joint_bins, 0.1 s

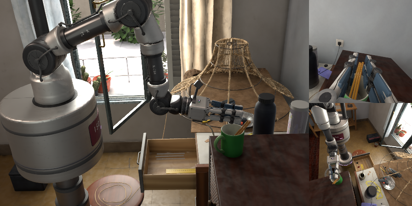R joints 6 60 116 0 -76 0, 668 -70 506, 98 -11 -16, -11 -99 0, 20. Torso joints 291. Camera 485 -1084 1108, -8 88 -47, 100 5 -7

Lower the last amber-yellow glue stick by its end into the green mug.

128 112 141 128 142 129 128 128
